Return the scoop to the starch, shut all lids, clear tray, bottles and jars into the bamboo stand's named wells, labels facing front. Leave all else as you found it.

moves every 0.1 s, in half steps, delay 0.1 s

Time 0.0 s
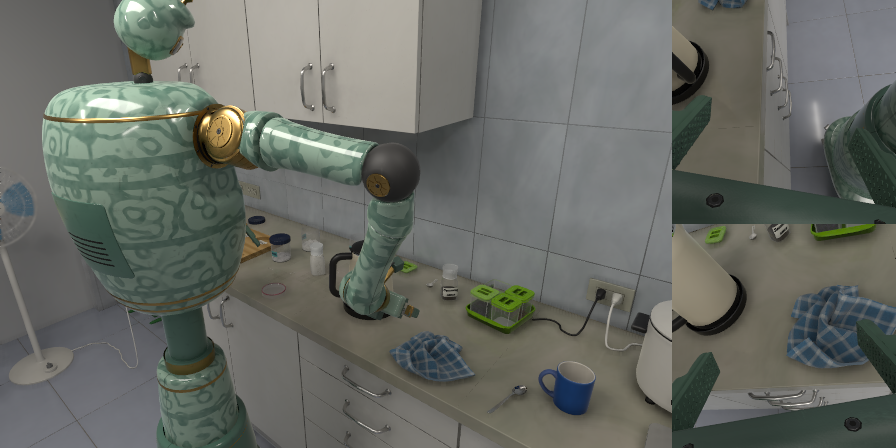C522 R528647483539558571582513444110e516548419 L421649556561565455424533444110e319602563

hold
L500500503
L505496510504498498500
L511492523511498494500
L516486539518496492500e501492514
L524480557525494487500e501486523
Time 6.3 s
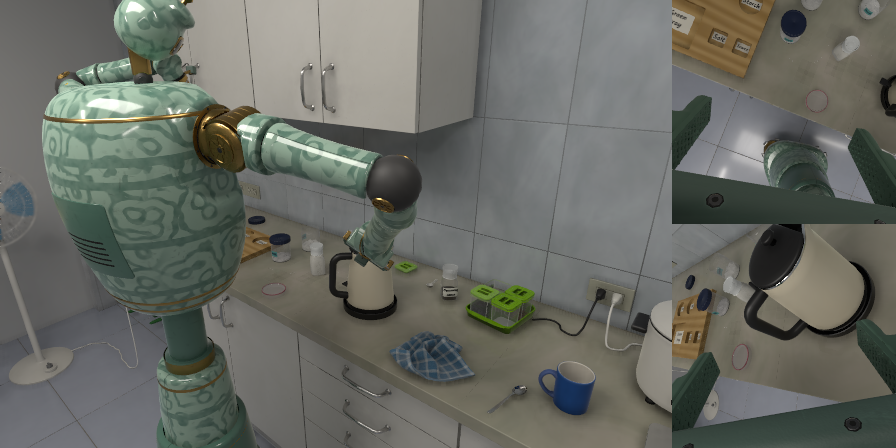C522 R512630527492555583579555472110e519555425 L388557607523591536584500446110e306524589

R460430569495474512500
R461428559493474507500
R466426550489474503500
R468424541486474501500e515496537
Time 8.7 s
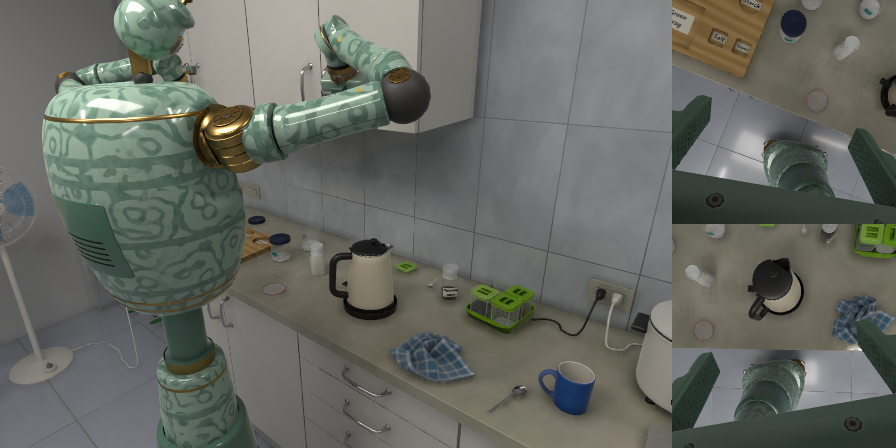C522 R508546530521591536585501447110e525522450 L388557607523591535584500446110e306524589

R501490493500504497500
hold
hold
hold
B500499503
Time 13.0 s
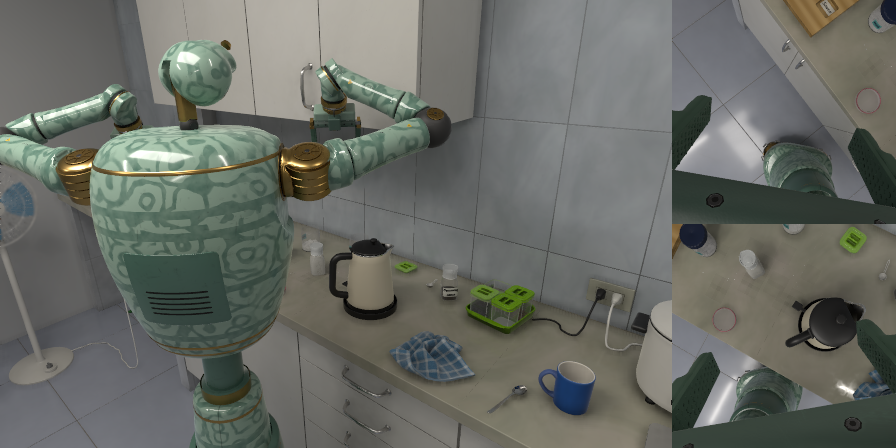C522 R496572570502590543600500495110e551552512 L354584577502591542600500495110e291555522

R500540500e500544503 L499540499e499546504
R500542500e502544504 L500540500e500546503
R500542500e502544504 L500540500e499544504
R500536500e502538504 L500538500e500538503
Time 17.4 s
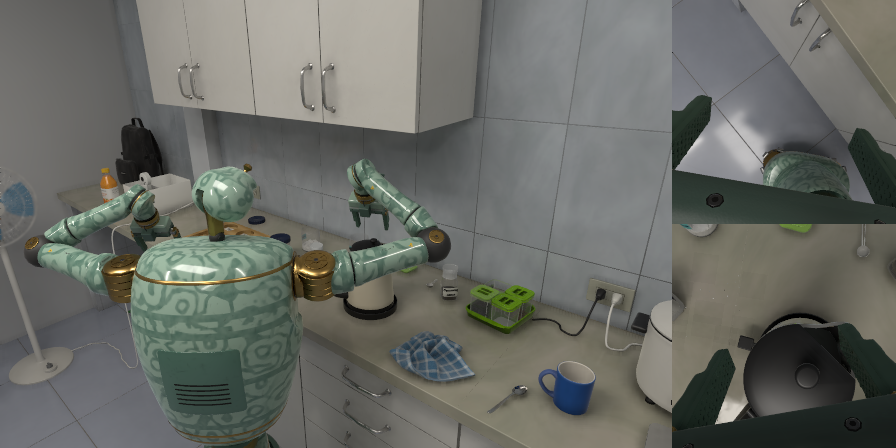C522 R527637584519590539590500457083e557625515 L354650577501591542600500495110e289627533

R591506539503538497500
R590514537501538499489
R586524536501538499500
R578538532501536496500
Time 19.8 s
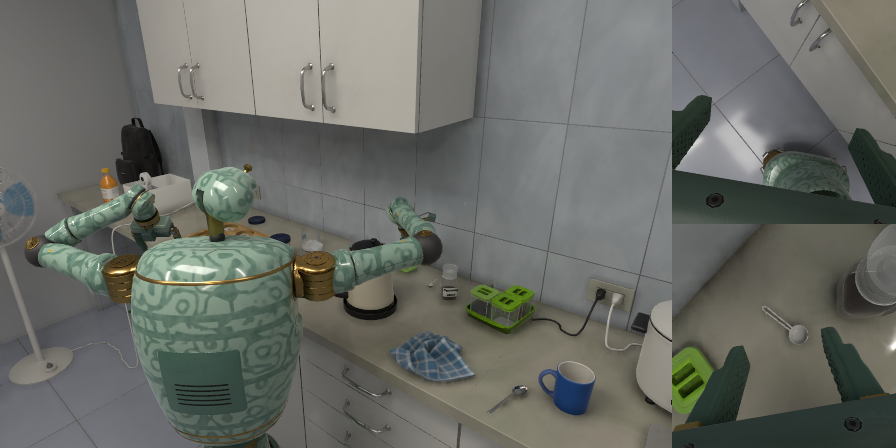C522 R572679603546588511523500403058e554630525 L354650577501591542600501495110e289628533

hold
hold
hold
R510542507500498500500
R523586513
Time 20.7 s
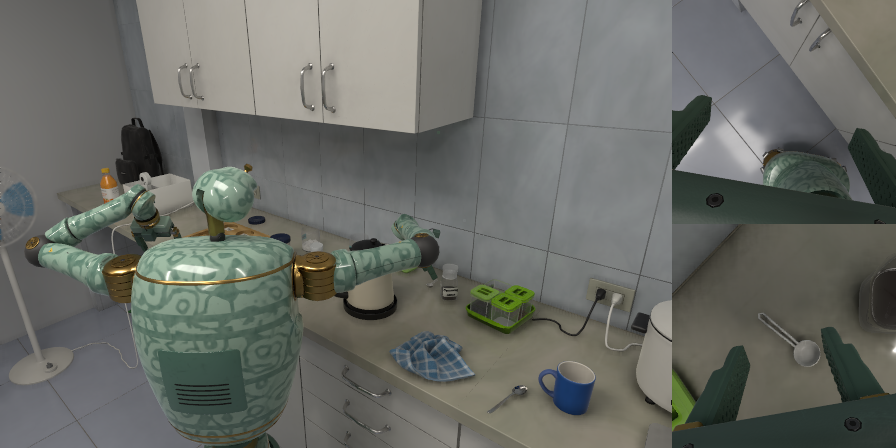C522 R578698606545589511524500403058e552636529 L354650577501591542600501495110e289627533

R516536503
R506526500
R501514499
hold
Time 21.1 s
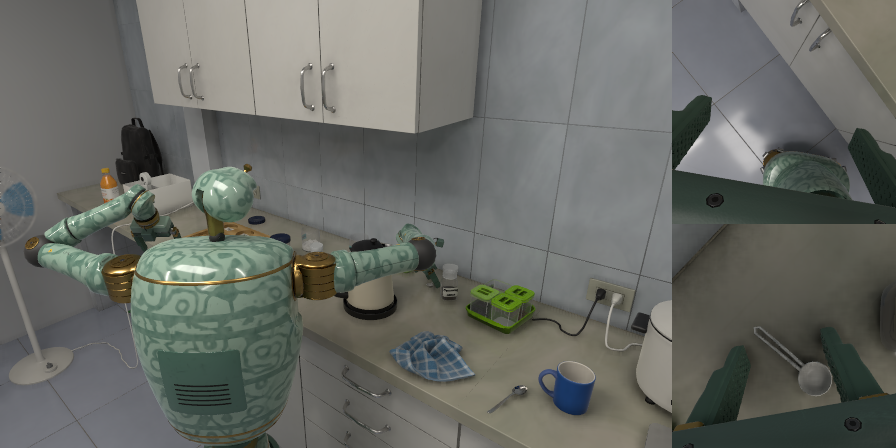C522 R581704607546588512524501403058e551638530 L353650576502591542600500495110e289627533

hold
hold
R500506500
R500498500497498500460
R500496500497498500460
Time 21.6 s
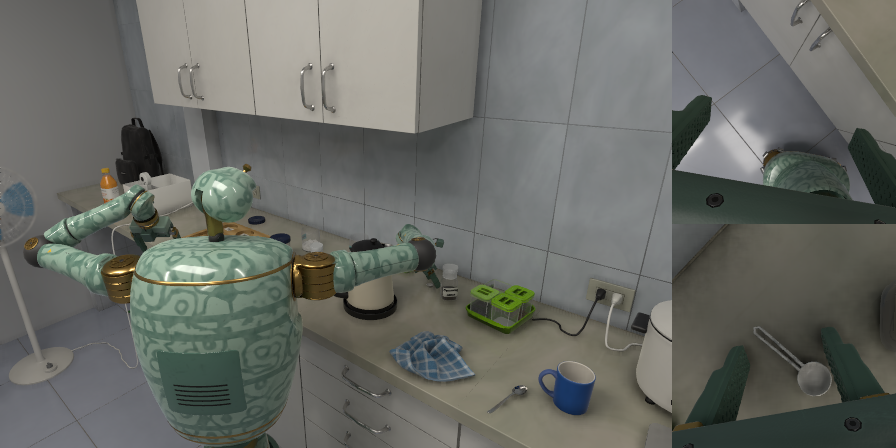C522 R581704607546588512524501403058e551638530 L354650577501591542600500495110e289627533

R501498499500500500460
hold
R500498497500500500500
hold
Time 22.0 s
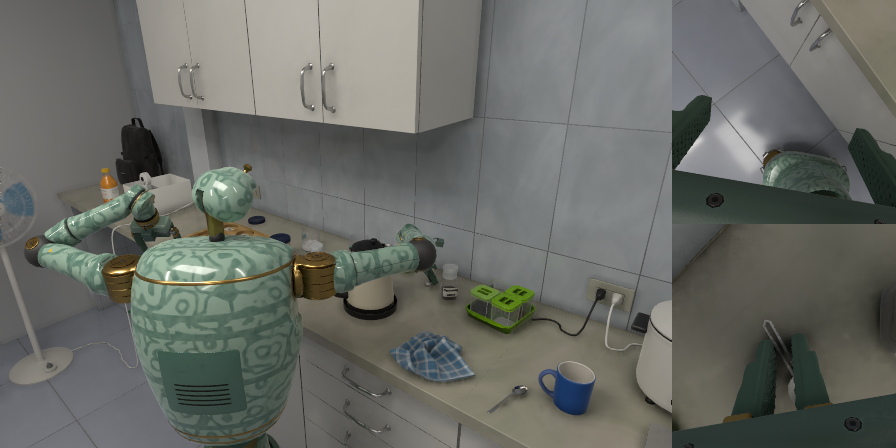C522 R581704607546588512524501403014e551638530 L354650577501591542600500495110e289627533

hold
hold
R500500500500500500486
hold
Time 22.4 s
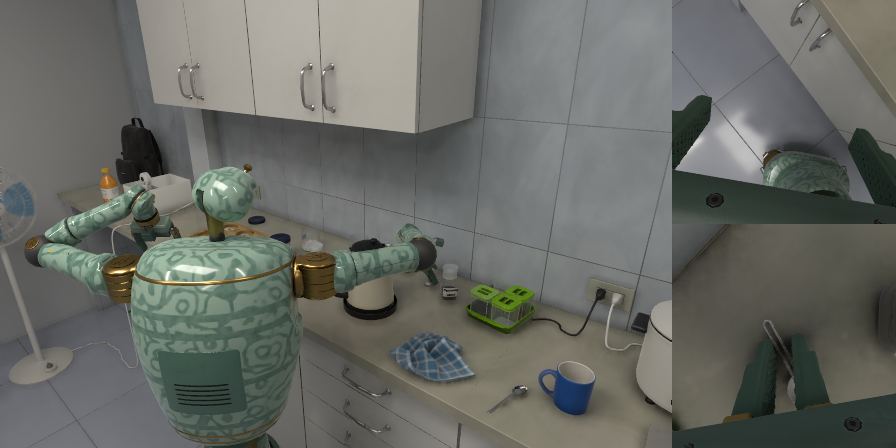C522 R581703607546588512525500403012e552638530 L354650577501591542600501495110e289627533

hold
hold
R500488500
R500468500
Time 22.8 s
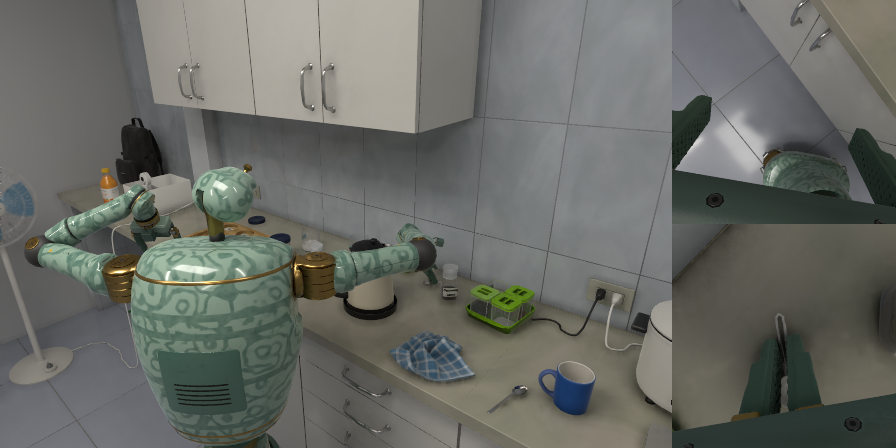C522 R581703607545588512525500403007e551638530 L354650577501591542600501495110e289627533

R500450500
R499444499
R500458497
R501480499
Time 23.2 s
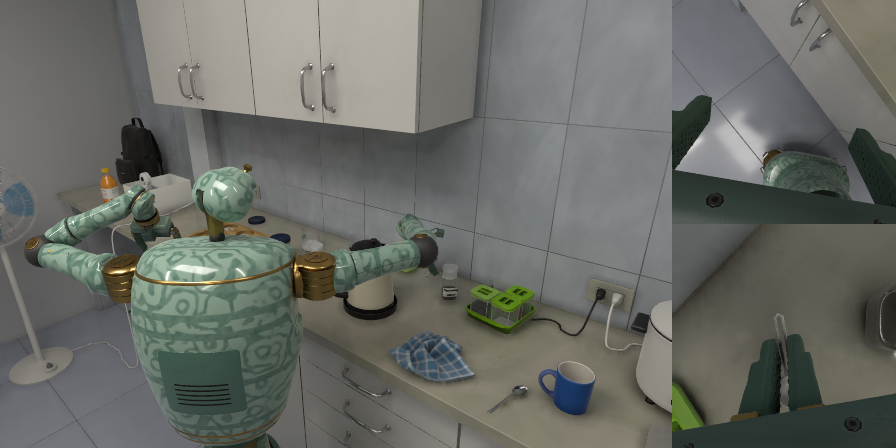C522 R581693607545588512525500403008e552634528 L354650577501591542600501495110e289627533

hold
hold
hold
R497484500503516505500
R493468502506530511500
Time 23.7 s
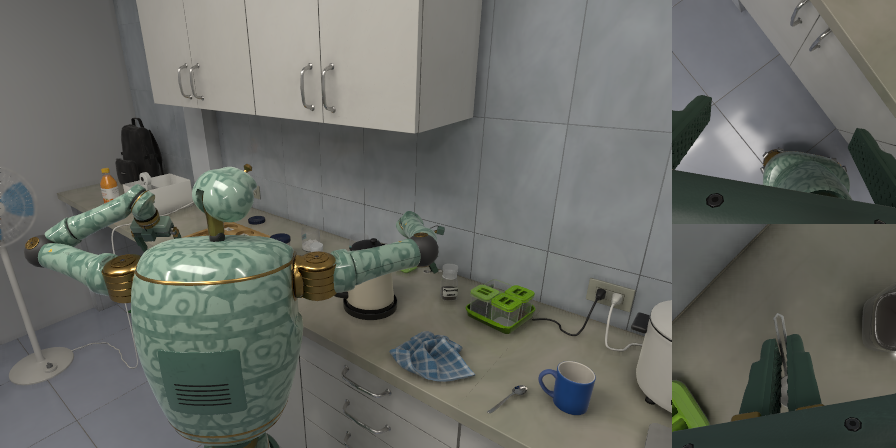C522 R581692607545588511524500403007e552634529 L354650577501591542600501495110e289627533

R489460503506536514500
R489460501506536514500
R489460501508536512500
R490462502508536512500
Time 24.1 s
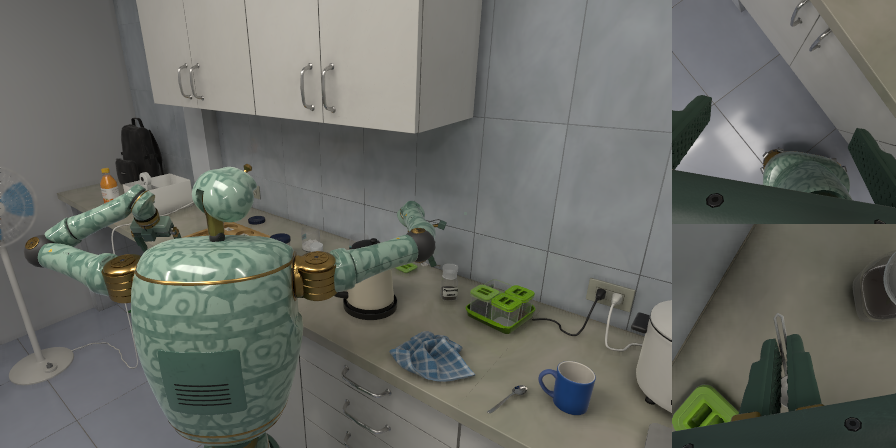C522 R579684607538592505497507400007e550631533 L354650577501591542600501495110e289627533

R489462503508536512500
R489462503506536514500
R489460503506536514500
R490460502508536512500
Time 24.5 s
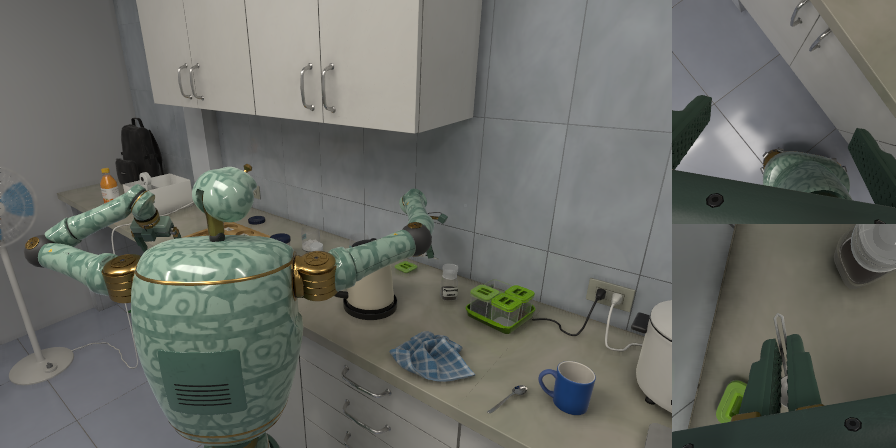C522 R577676608530595501470511405007e548628537 L354650577501591542600501495110e289627533

R489462503508534512500
R489462503508534512500
R489460503506536514500
R489460503506536514500
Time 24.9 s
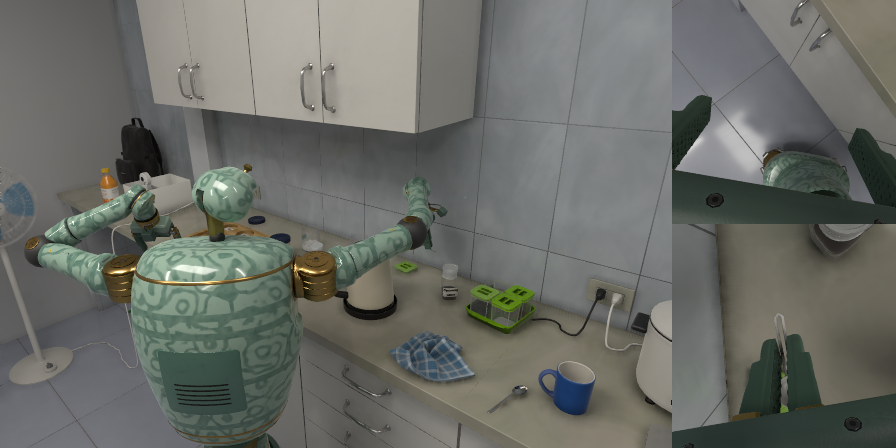C522 R574668609521598500446512417007e545624540 L354650577501591542600501495110e289627533

R489462503508536512500
R490462505508536512500
R490460505508534512500
R489460506508534512500
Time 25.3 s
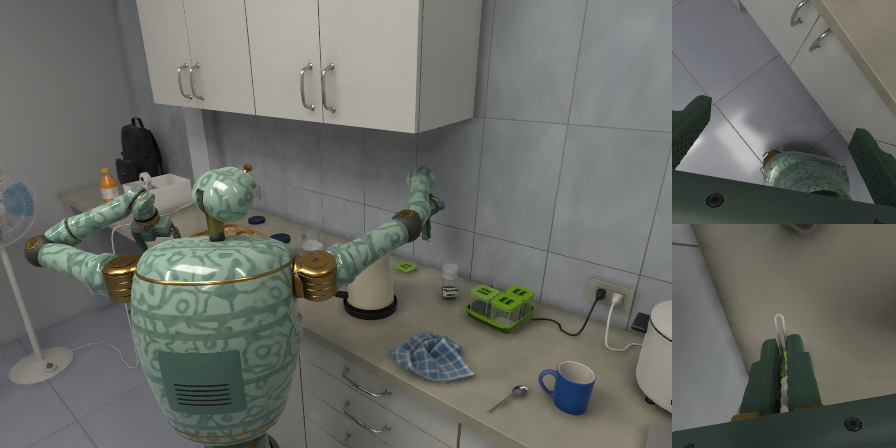C522 R572660610512599501427509433007e543621542 L354650577501591542600501495110e289627533

R488460505508536512500
R490460505506536514500
R490460505508536515500
R490464505508534512500
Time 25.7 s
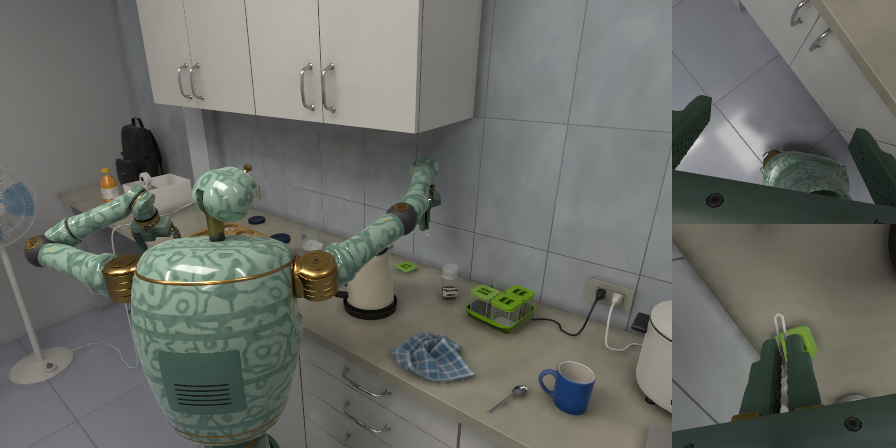C522 R570651611501600505410503458007e538616546 L354650577501591542600501495110e289627533

R493478502505520507500
R497492500
R500498500500500500500
hold
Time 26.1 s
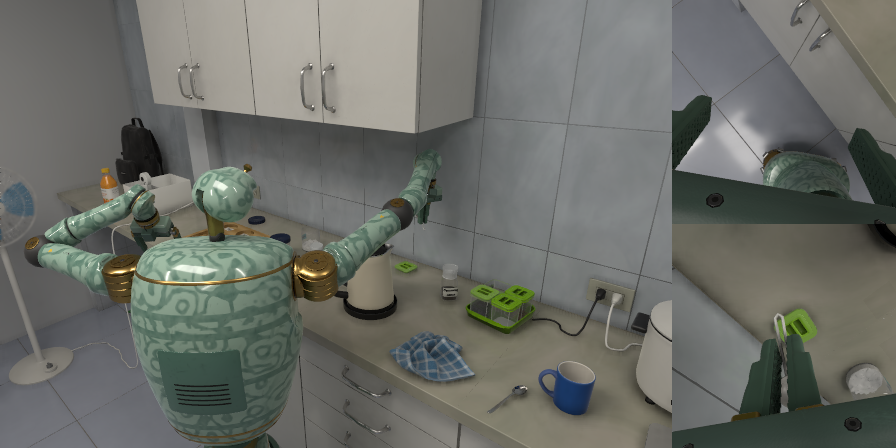C522 R569647612497600508405500469007e537615547 L354650577501591542600501495110e289627533

hold
hold
hold
B501501500
B503503500
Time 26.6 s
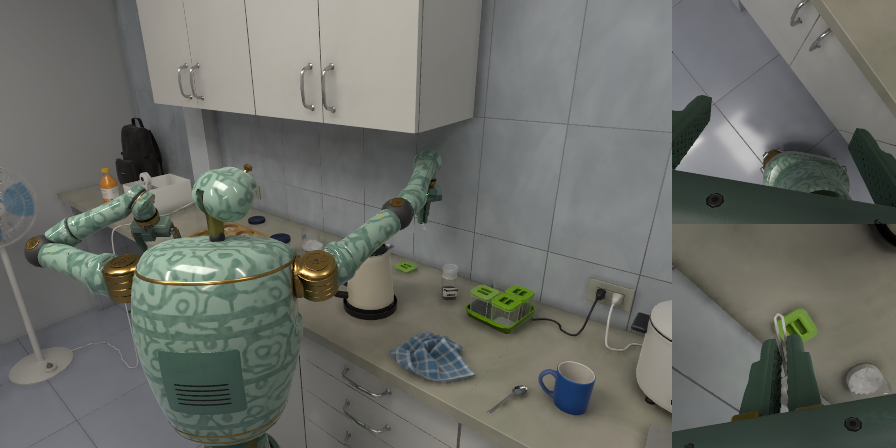C522 R569647612498600508405500469007e537614547 L354650577501591542600501495110e289627533

B506507500
B509512500
B513516499
B516519499
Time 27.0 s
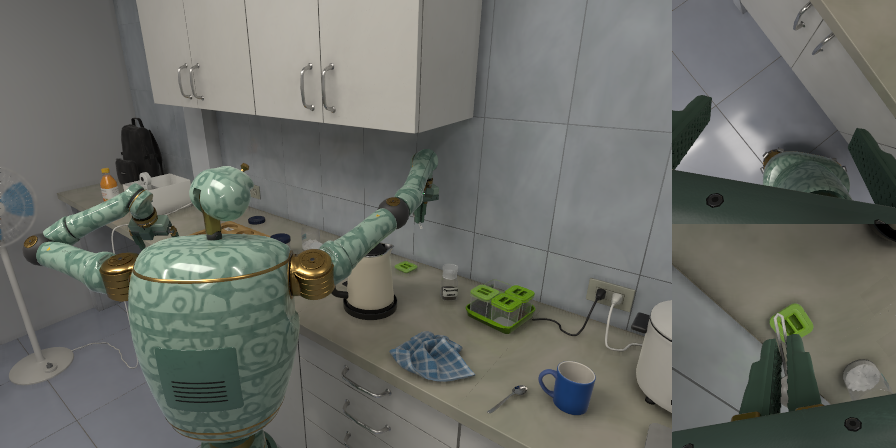C522 R565647615498600508405500469007e533614551 L349650581501591542600501495110e285627537

B518521499
B521524499
B523527499
B525530499
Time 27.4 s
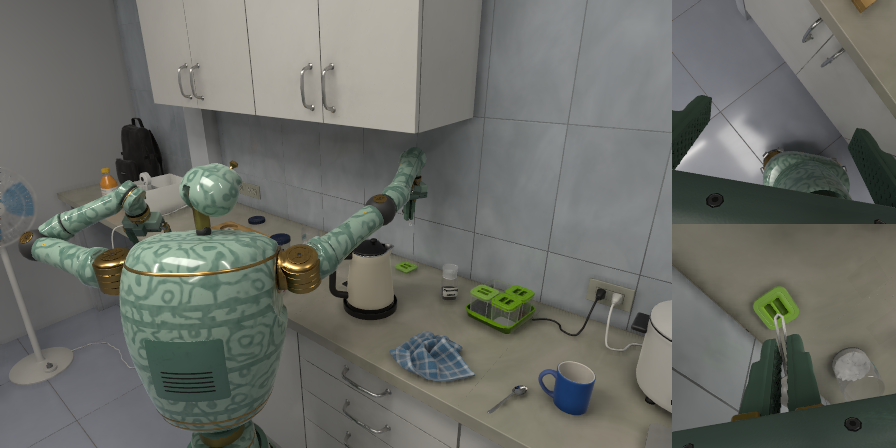C522 R557647623498600508405500469007e526614557 L342650589501591542600501495110e278627544

B526531499
B527532499
B527532499
B527533499
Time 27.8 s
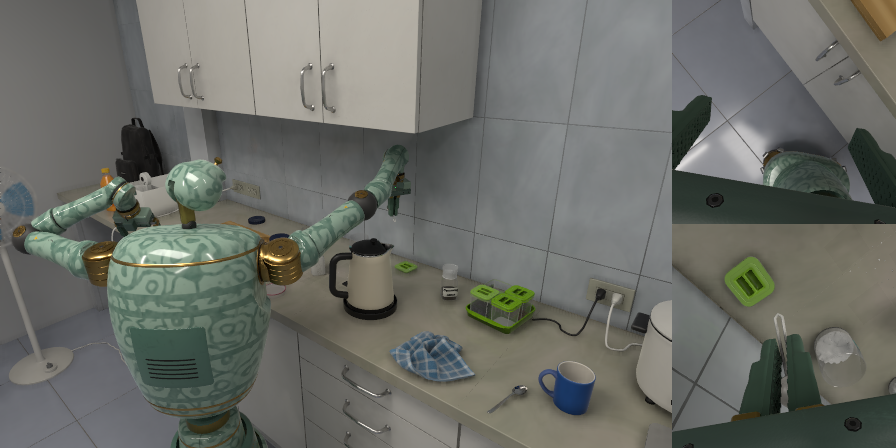C522 R544647634498600508405500470007e514614568 L329650601502591542600501495110e266627556

B527533499
B526532499
B525530499
B524528499
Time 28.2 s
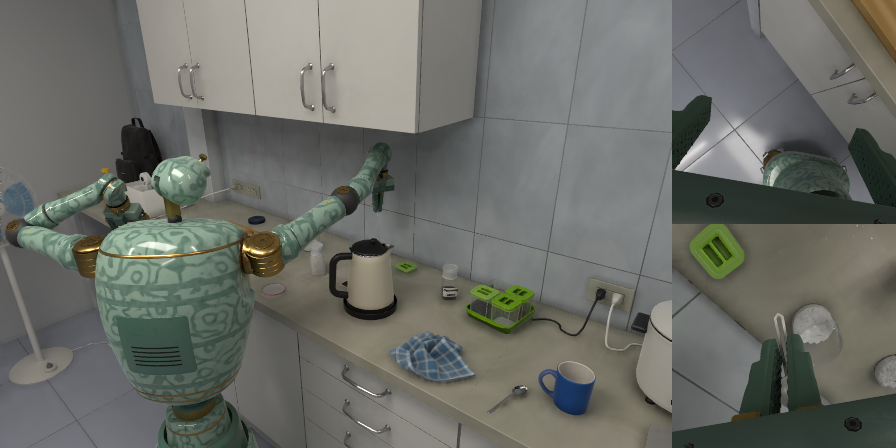C522 R531647646498600508405500470007e500614580 L316650613502591542600500494110e253627568

B523526500
B520524500
B517521499
B515518499
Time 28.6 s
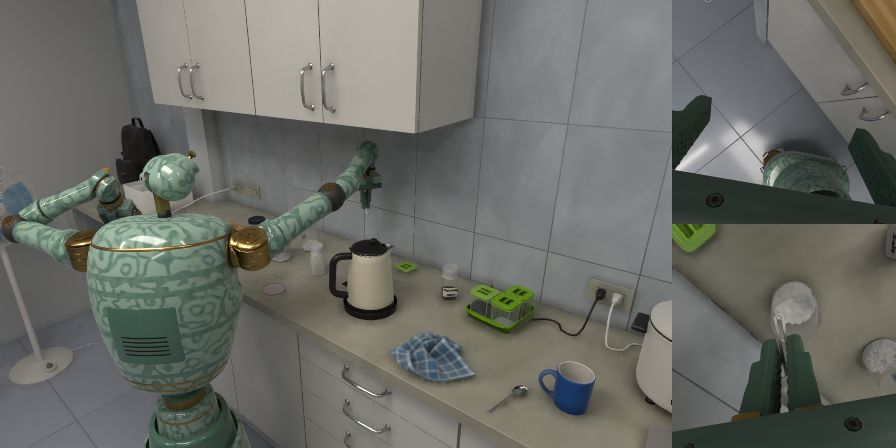C522 R520647656498600508405500470007e488614592 L305650624502591542600500494110e240627581

B512514500
B508510500
B505506500
hold
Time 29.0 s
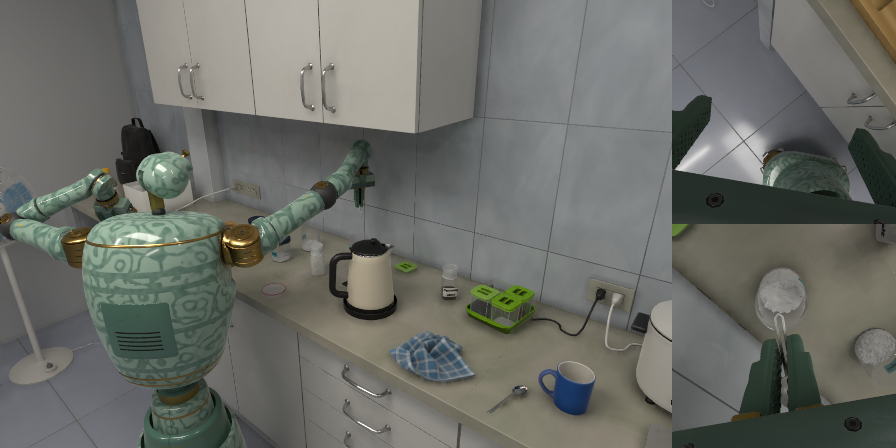C522 R516647660498600508405500470007e484614595 L300650628502591542600500494110e236627584

hold
R501504499
R503522497
R504544496
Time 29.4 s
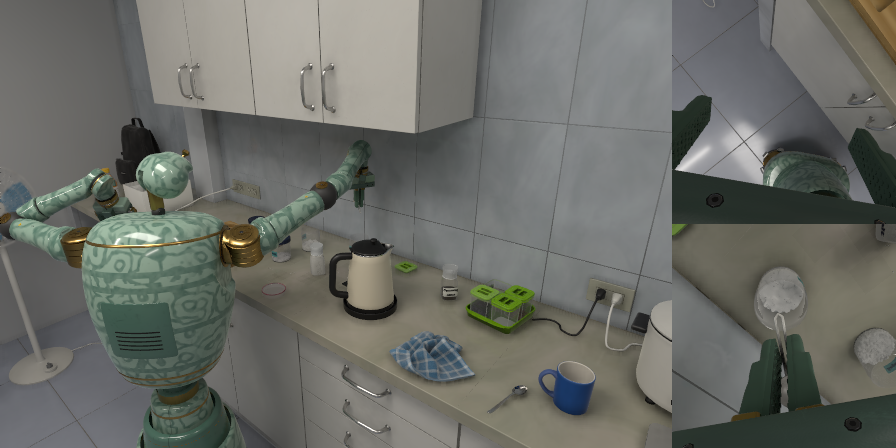C522 R516649660498600508405500470007e484616595 L300650628502591542600500494110e236627585

R505558494
R507556493501502501500
R503532494
R500510497
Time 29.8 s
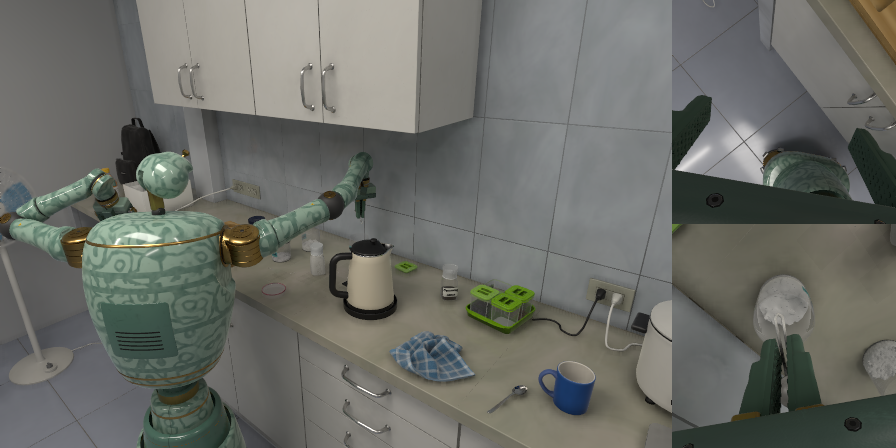C522 R517659659498600508404500471007e489622591 L300650628502591542600501494110e236627585

hold
hold
R498538517
R496574531
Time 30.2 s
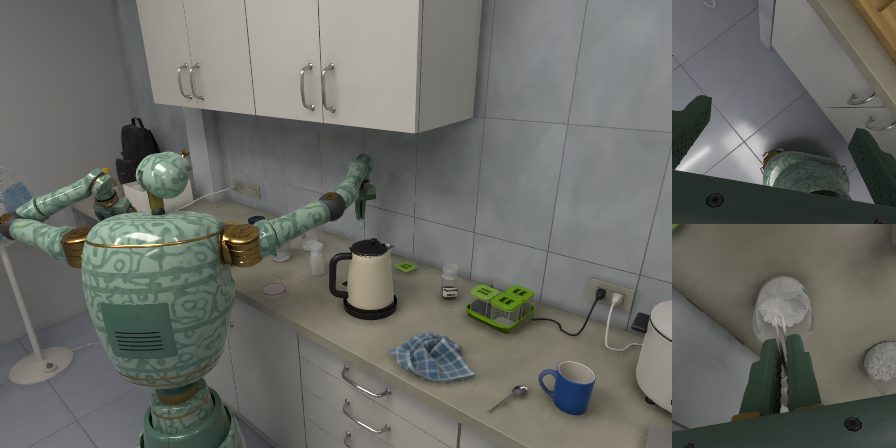C522 R517660660497600509404500471007e490623591 L300650628502591542600501494110e236627585

R495586530
R497572519500498500500
R499562507
R499556501
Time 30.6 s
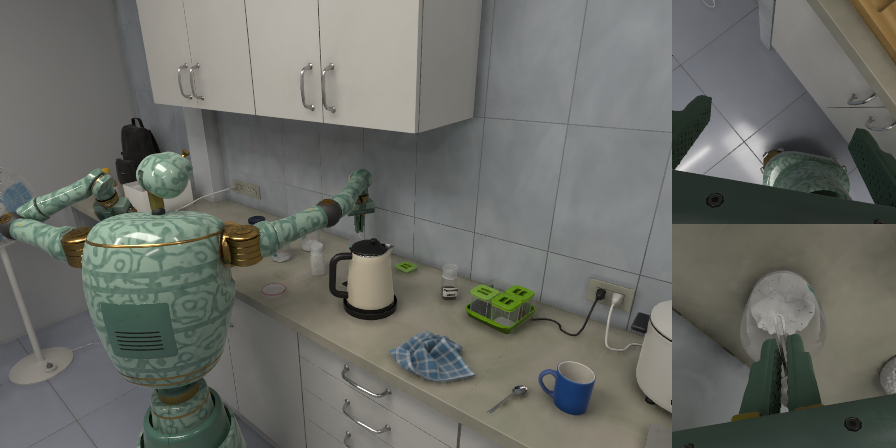C522 R516679665497600508405499470007e486632596 L300650628502591542600501494110e236627585

R501554499
R501554499
R500554500
R499550499500500500510
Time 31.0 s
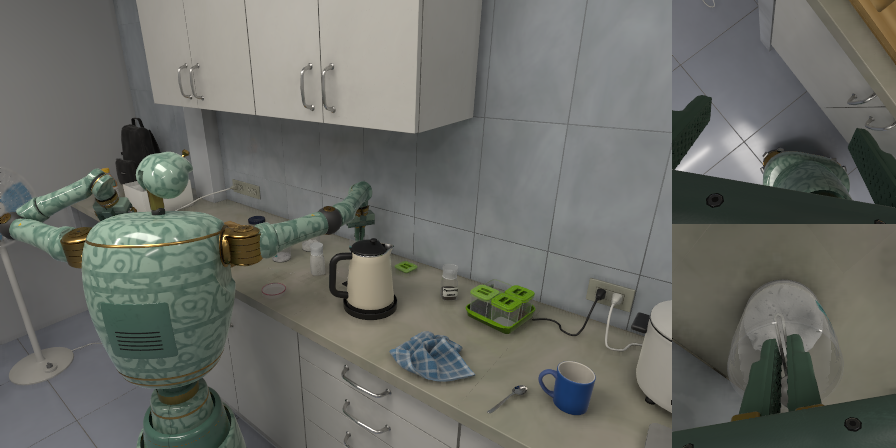C522 R516691665497600508405500470007e487638596 L300650628502591542600501494110e236627585

R499530499500500500509
R501510499
hold
hold
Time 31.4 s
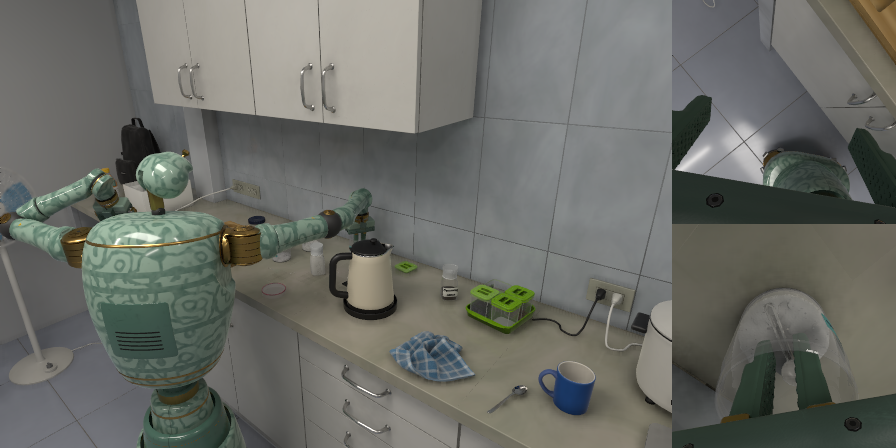C522 R516695665497600508405500470016e487640596 L300650628502591542600501494110e236627585

hold
hold
hold
hold
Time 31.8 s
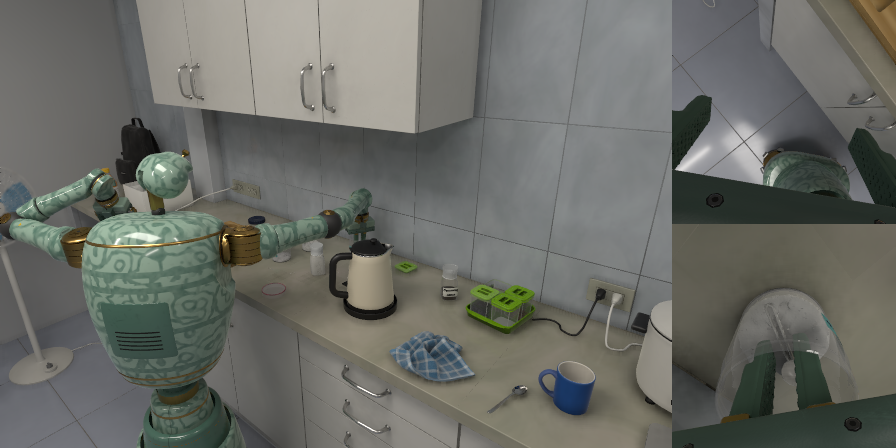C522 R516695665497600508405500470016e487640596 L300650628502591542600501494110e236627585

hold
R499498499
hold
hold
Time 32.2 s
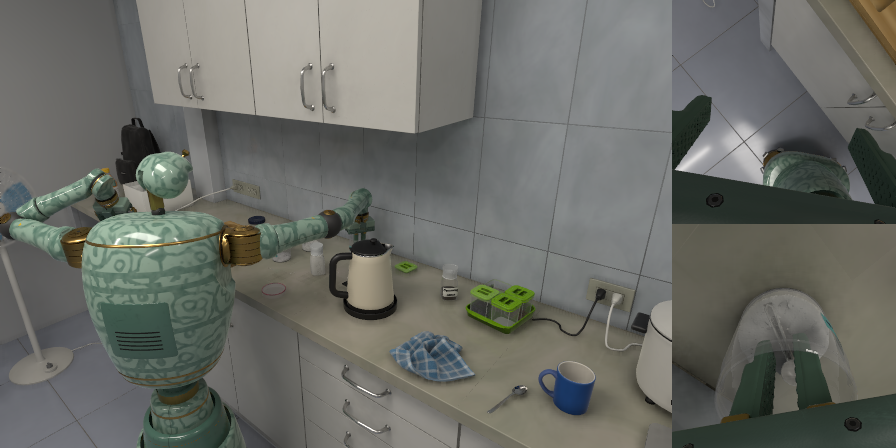C522 R516695665497600508405500470016e487639595 L300650628502591542600501494110e236627585

hold
R500498500
hold
hold
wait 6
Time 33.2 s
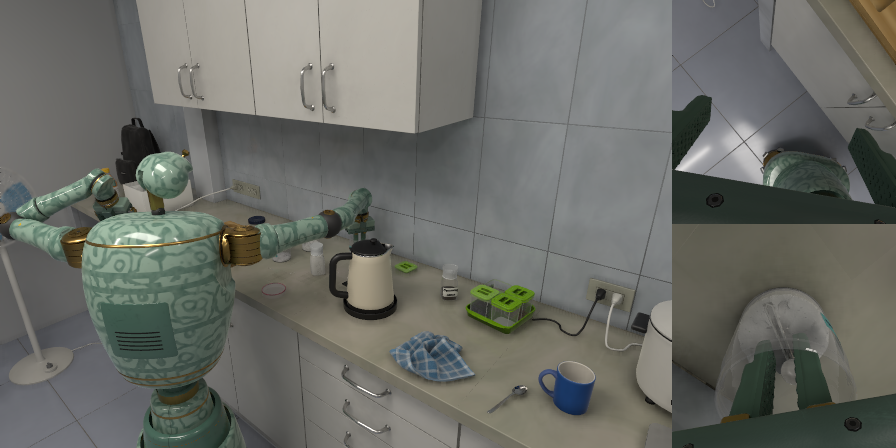C522 R516695665497600508405500470016e487639596 L300650628502591542600501494110e236627585

hold
hold
R500456497
R501412496
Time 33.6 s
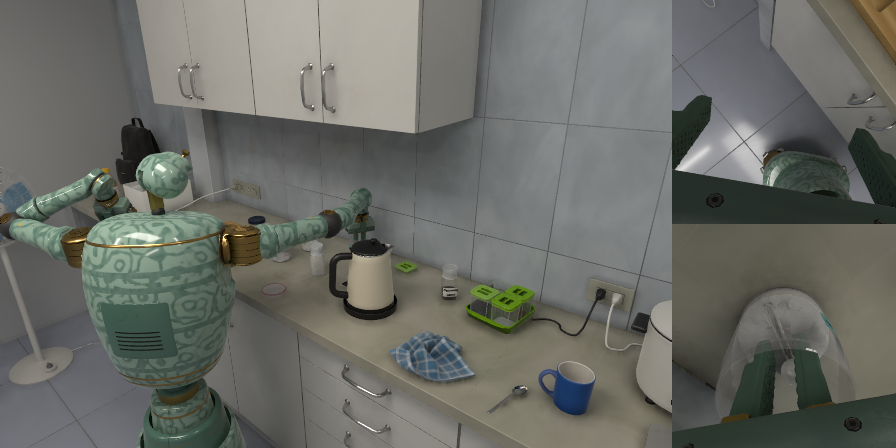C522 R516694665497600508405499470016e487639596 L300650628502591542600501494110e236627585

R498398496500498497500
R497410495498492496500
R496438496495482493500
R496464496491472489500
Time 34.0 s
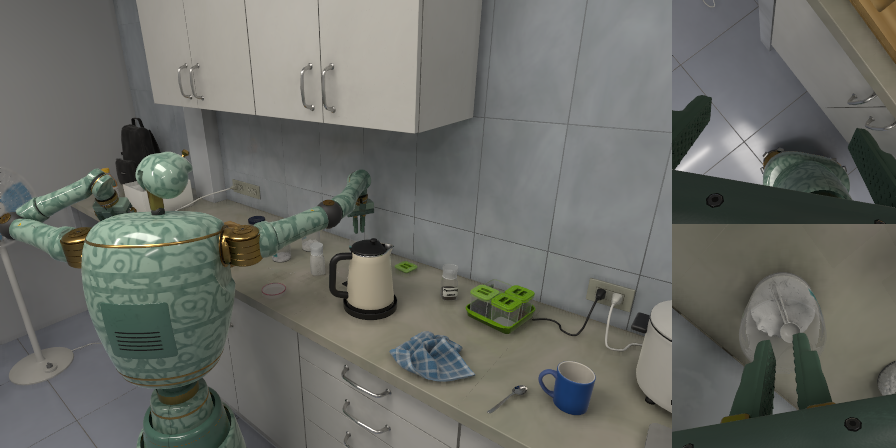C522 R516673664500600507407502464016e487629595 L300650628502591542600501494110e236627585

R494482497489466488500
R491488498489466488500
R493492496491468486500
R494492497491466486522
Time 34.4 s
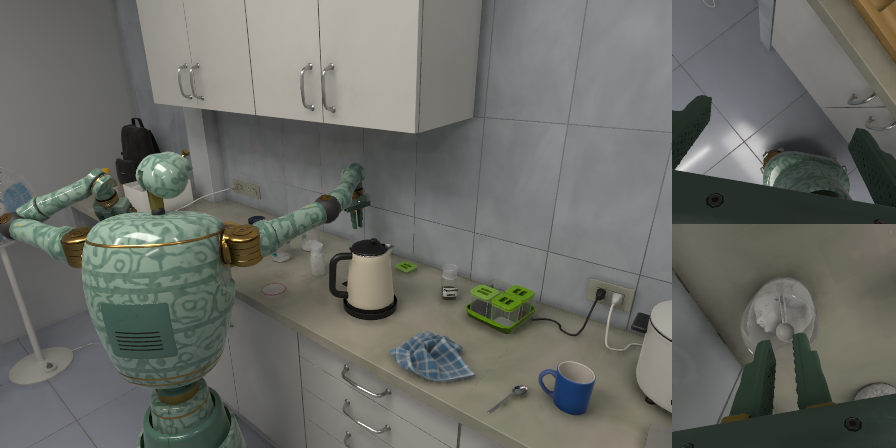C522 R515671664507600501417506445016e486626596 L300650628502591542600501494110e236627585

R494492497489466488500
R493492499489466488534
R493492499491468486500
R493492499491468486526
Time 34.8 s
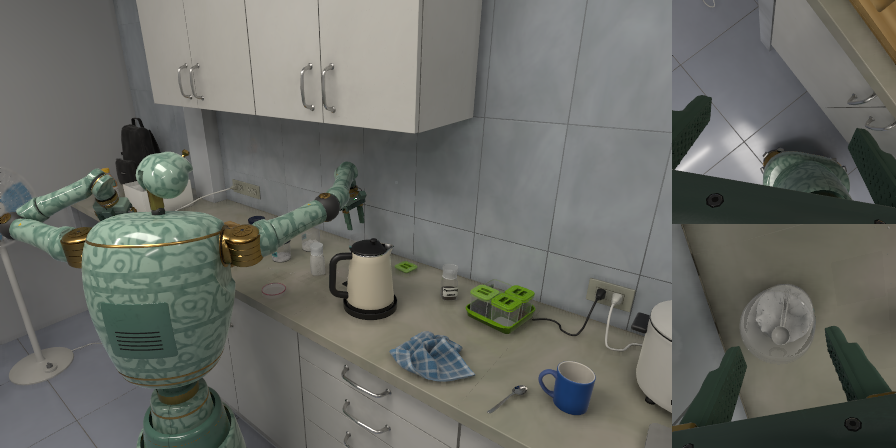C522 R513669664517598497434509425064e486625596 L300650628502591542600501494110e236627585

R493492499492466488500
R493492499492466488516
R494492497491468486500
R493490499489468488500
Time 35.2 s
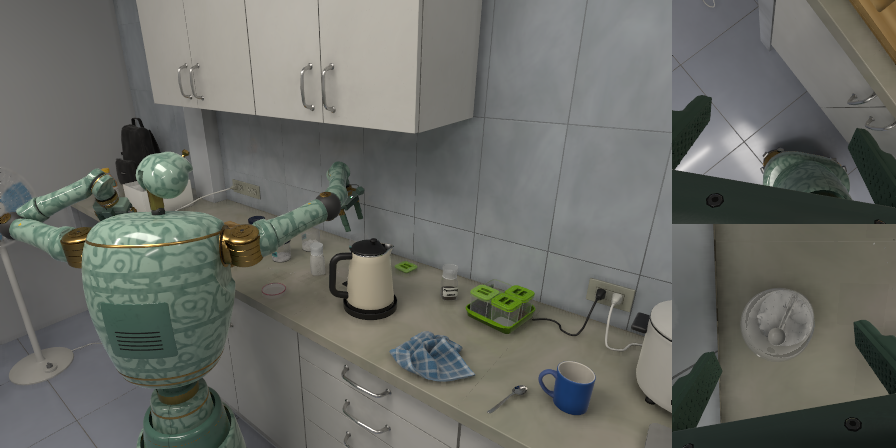C522 R512668664529595496458509410106e487623594 L300650628502591542600501494110e236627585

R493490502489466488500
R493490502491466486500
R493492499491468486500
R493490499492468488500
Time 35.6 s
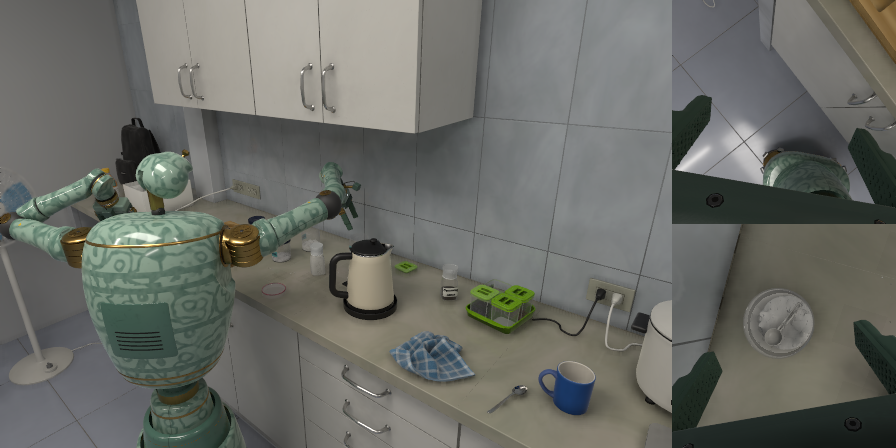C522 R510666664538592497480506402106e487622594 L300650628502591542600501494110e236627585

R493492499489466488500
R494492500491470489500
R496494502495482493500
hold
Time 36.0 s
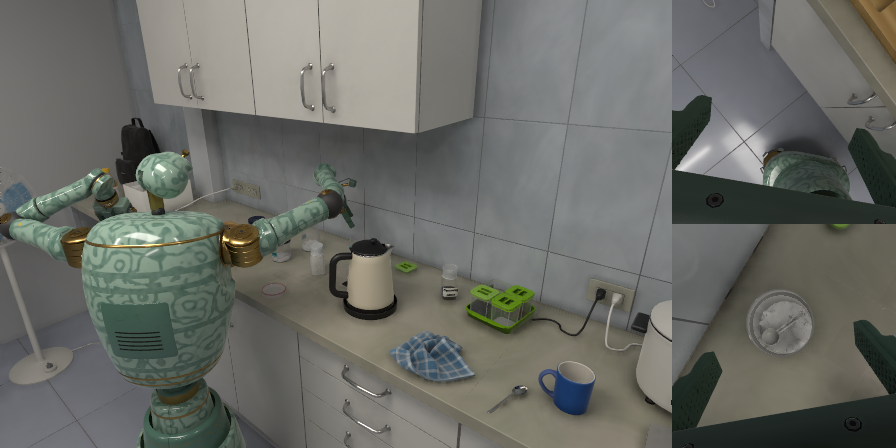C522 R509664664546589501502500400106e488620592 L300650628502591542600501494110e236627585

hold
R499500499500500500500
hold
hold
R501498499
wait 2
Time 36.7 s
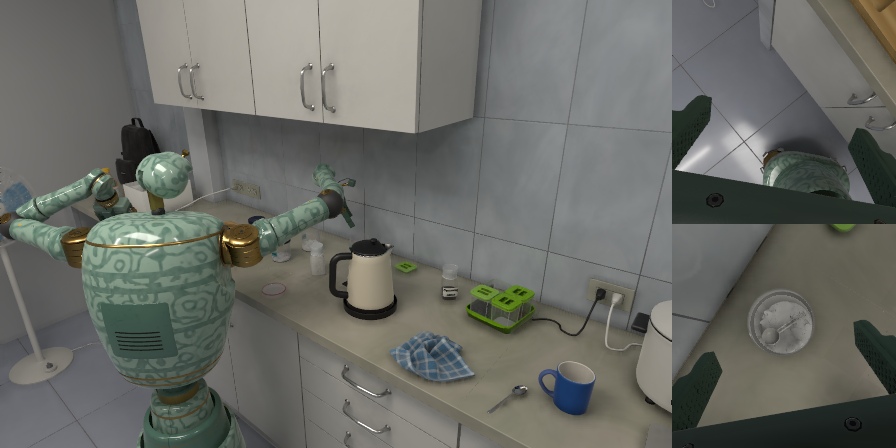C522 R509664664547588501504500400106e489620591 L300650628502591542600501494110e236627585

hold
hold
hold
R509544502
R519588506500500500496
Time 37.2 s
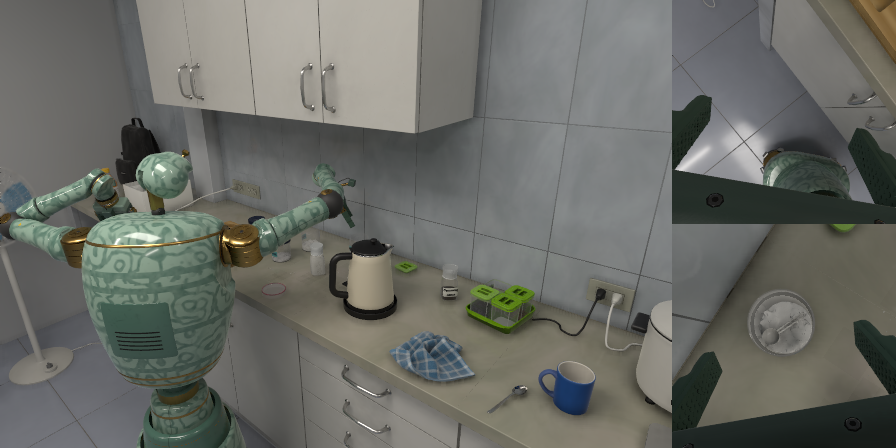C522 R509664664547588501504500400106e489620591 L300650628502591542600501494110e236627585

R527600506
R529586504501500499494
R528570501
R528560501
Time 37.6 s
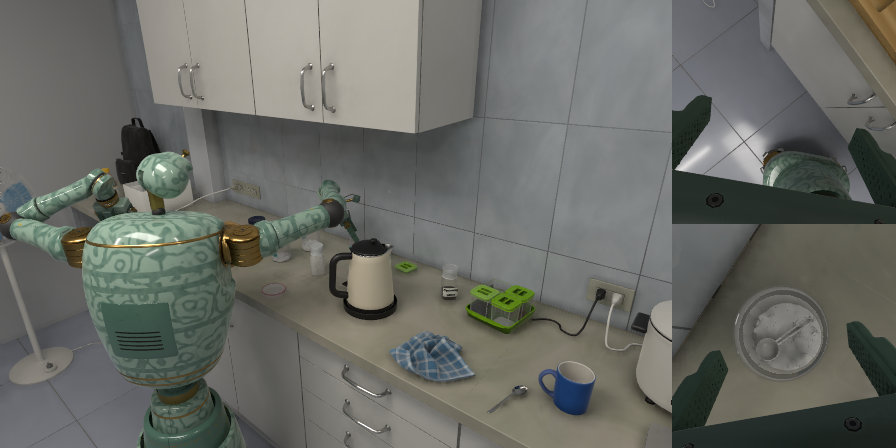C522 R515685666547588501503499400096e489632593 L300650628502591542600501494110e236627585

R518534500
R507512498
hold
R499498499500498500460
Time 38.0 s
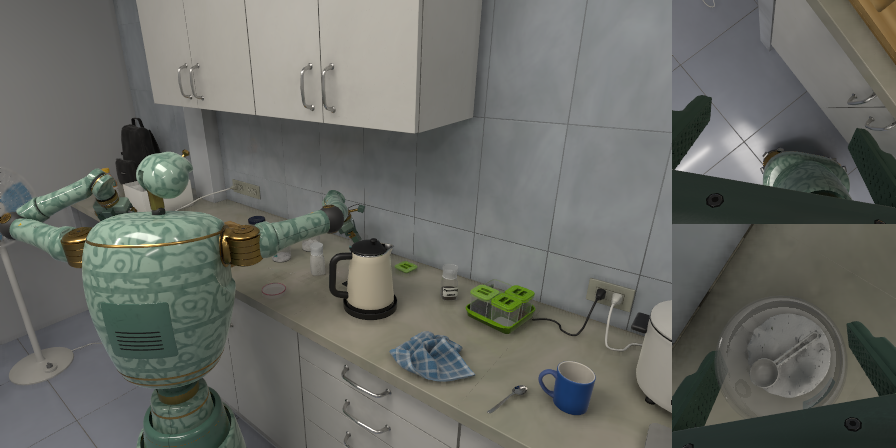C522 R518691666547588501503500400096e489634593 L300650628502591542600501494110e236627585

R500498500500500500460
R500500500500500500460
R500498500500500500490
R500496500500500500490
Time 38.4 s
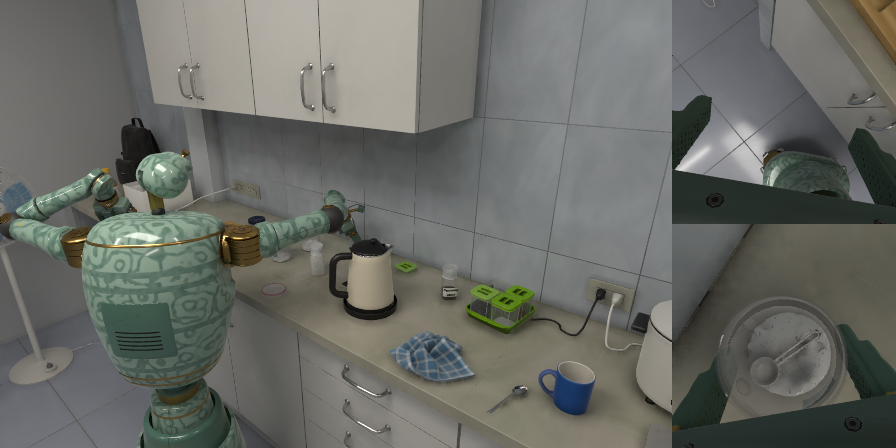C522 R518691666547588502504500400078e489634593 L300650628502591542600501494110e236627585

R500480500500500500490
R500460500
R500450497
R500454497
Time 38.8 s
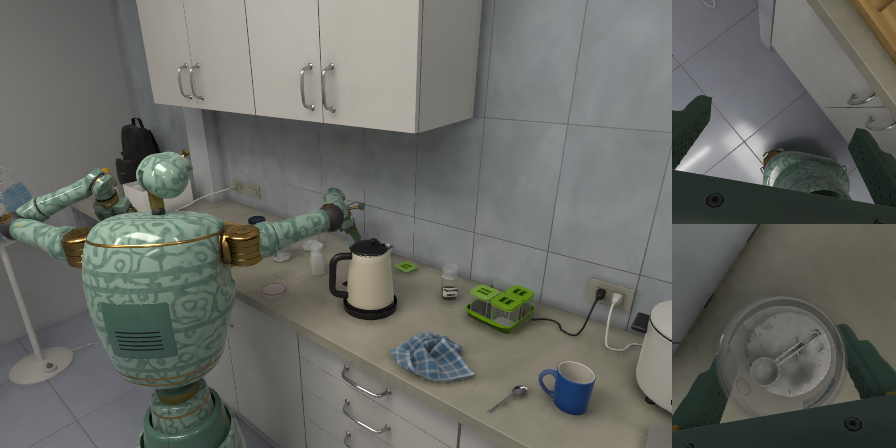C522 R518686666547588502504500400078e489631593 L300650628502591542600501494110e236627585

R500470500
R500488500
hold
hold
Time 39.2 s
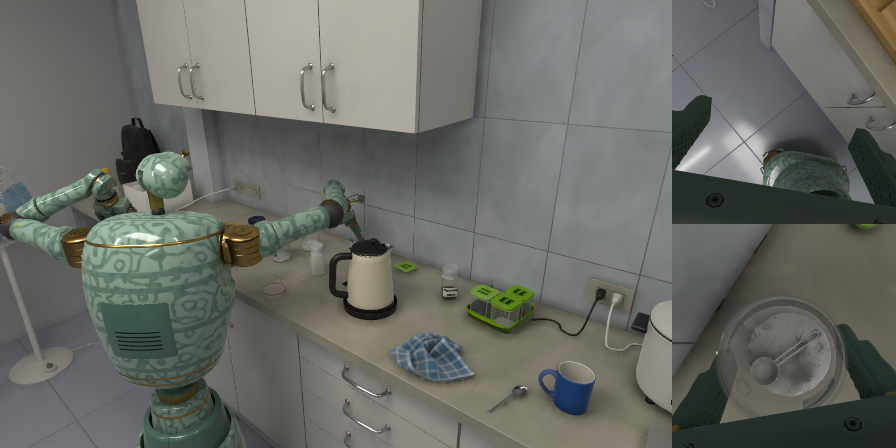C522 R518681666547588502504500400078e489629593 L300650628502591542600501494110e236627585

hold
hold
hold
hold
